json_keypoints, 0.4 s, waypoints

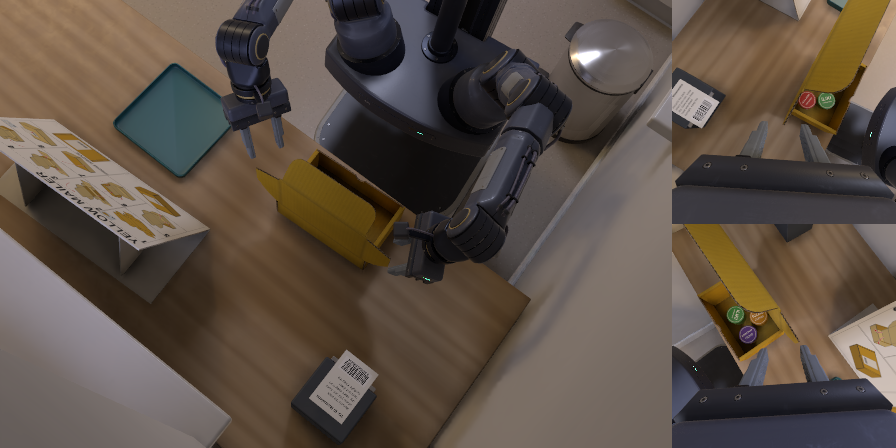R 537 -120 211, 27 34 -90, 83 -55 4, 45. L 585 197 209, 13 -41 -90, -94 -34 2, 46. Base. Camera 1006 247 1513, -30 -13 -95, -53 85 5
{"right": {"points": [504.6, -160.8, 319.4, 509.8, -101.9, 210.0, 564.4, -137.9, 212.8]}, "left": {"points": [569.6, 246.1, 317.9, 554.3, 185.8, 210.1, 616.2, 208.5, 208.8]}, "base": [0.0, 0.0, 0.000]}

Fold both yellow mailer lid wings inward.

{"right": {"points": [548.5, -171.3, 317.9, 539.3, -109.9, 210.1, 598.5, -138.0, 209.0]}, "left": {"points": [570.2, 246.2, 317.7, 554.7, 185.9, 209.9, 616.6, 208.6, 208.5]}, "base": [0.0, -0.1, 0.000]}
